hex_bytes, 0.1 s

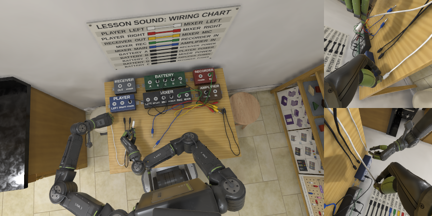R -170 1015 93, 26 40 88, -96 -2 29, 0, tips 14 41 124, 16 53 126, 7 45 64, -10 42 58, -22 41 52. L -334 1104 161, -5 94 33, -98 3 -21, 0, tips 15 -38 124, 16 -56 125, 6 -44 74, -10 -40 66, -22 -39 59. Base. Camera 1965, 0 98 21, 100 0 0

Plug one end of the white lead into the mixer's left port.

800800800800800800FFF80080080080080080080080080080080080080080080081480083C800800800FFF800800800800800800800800800800800800800800800800800800
